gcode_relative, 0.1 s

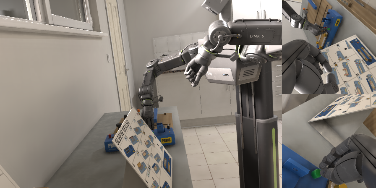R 439 -173 102, 0 1 -100, 51 86 1, 0, tips 13 36 104, 20 43 105, 5 41 105, -8 35 50, -18 34 45. L 471 269 367, 57 -2 -82, 34 92 21, 0, tips 15 -31 91, 16 -48 92, 6 -37 62, -8 -34 56, -18 -33 50. Base. Camera 1009 1031 535, -40 -90 -18, -90 42 -13

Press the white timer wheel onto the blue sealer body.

T1 G91 G1 X0.1 Y-0.8 Z6.2
T1 M100 (thumb) 0.0 -7.4 1.0
T1 M100 (index) 1.2 6.2 0.7
T1 M100 (middle) 0.0 7.1 0.9
T1 M100 (ring) 0.1 -0.5 1.4
